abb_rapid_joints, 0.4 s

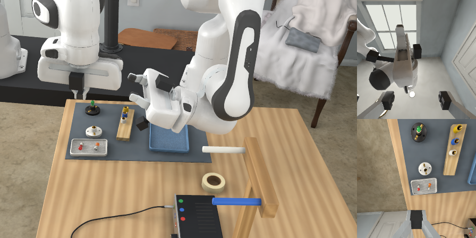R joints 24 8 20 134 -6 39 50, 431 -10 154, 0 -2 -100, 4 100 -2, 0. L joints -6 24 8 146 101 107 -170, 454 125 203, 11 -92 38, 99 12 0, 70. Camera 1365 170 784, -81 7 -59, 0 99 11
T_ROB_R: MoveAbsJ [23.7,8.3,19.8,133.9,-6.2,39.4,50.2], vmax, fine, tool0;
T_ROB_R: g_MoveTo 0.0;
T_ROB_L: MoveAbsJ [-6.4,23.9,8.1,146.1,101.1,107.4,-169.9], vmax, fine, tool0;
T_ROB_L: g_MoveTo 70.0;

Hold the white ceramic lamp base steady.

T_ROB_R: MoveAbsJ [24.5,10.6,19.9,134.7,-7.0,36.6,52.3], vmax, fine, tool0;
T_ROB_R: g_MoveTo 32.0;
T_ROB_L: MoveAbsJ [-7.6,23.7,7.0,146.5,99.5,107.9,-170.0], vmax, fine, tool0;
